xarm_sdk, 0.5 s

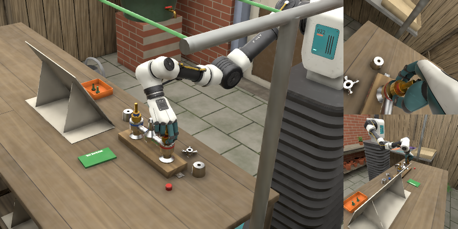R 588 -242 122, -1 -1 -100, 28 96 -1, 28, tips 14 26 124, 24 69 125, 6 69 125, -10 40 64, -21 39 58. Base. Camera 1464 645 949, -61 -60 -51, -71 70 2
arm.set_servo_cartesian([588.1, -241.8, 122.3, -179.5, -0.3, 163.8])
arm.set_gripper_position(250)
arm.move_thumb(14.2, 25.8, 123.6)
arm.move_index(24.2, 69.3, 125.0)
arm.move_middle(5.8, 68.8, 124.6)
arm.move_ring(-9.6, 40.3, 63.6)
arm.move_little(-21.1, 38.9, 57.5)
base.move(0.0, 0.0, 0.0)

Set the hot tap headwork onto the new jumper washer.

arm.set_servo_cartesian([587.2, -240.9, 122.5, -179.7, 0.0, 107.2])
arm.set_gripper_position(117)
arm.move_thumb(17.3, 46.7, 117.8)
arm.move_index(22.7, 57.8, 122.1)
arm.move_middle(5.6, 58.4, 121.5)
arm.move_ring(-9.5, 40.2, 58.1)
arm.move_little(-20.6, 39.8, 53.0)
